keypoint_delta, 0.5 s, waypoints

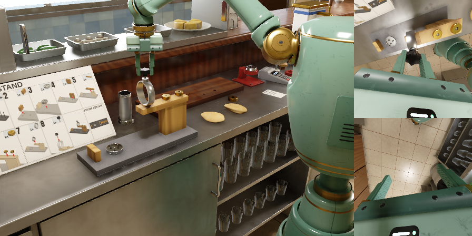R 955 375 1331, 0 100 0, -92 0 39, 110. L -102 379 1139, 0 100 0, 99 1 15, 31. Base. Camera 1557, 0 43 90, 100 -1 0

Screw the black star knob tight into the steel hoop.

R500499500500501500500501500 L499501499484501481517501523 B500500500
